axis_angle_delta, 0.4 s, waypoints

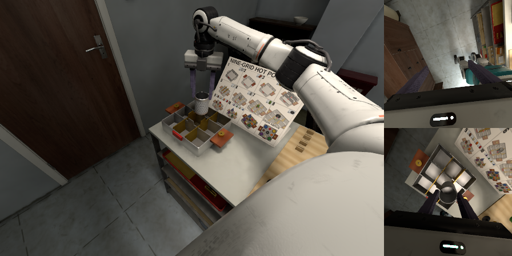R 568 -393 219, 0 -1 -100, -74 -67 1, 59. L 302 321 497, 0 0 -100, 0 -100 0, 128. Base. Head -34 45. Camera 137 -46 573, 59 -40 -70, -57 -82 0

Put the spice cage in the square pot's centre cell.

right position: 1.9 0.2 -2.1; rotation: 0.02 -0.01 1.00 14.2; gripper: 4.6
left position: 0.0 0.0 0.0
head: 0.1 0.0
